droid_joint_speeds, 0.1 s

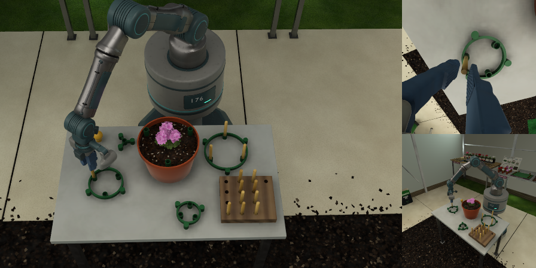R joints 59 45 91 0 44 1, 347 -521 109, 0 0 -100, 87 50 0, 19. Torso joints 28. Base. Camera 1368 -579 1657, -52 25 -82, 41 91 2

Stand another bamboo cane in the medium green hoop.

[-0.20, -0.26, -0.02, 0.01, 0.32, 0.19, 0.79, 0.000, 0.000, 0.000, 0.00]
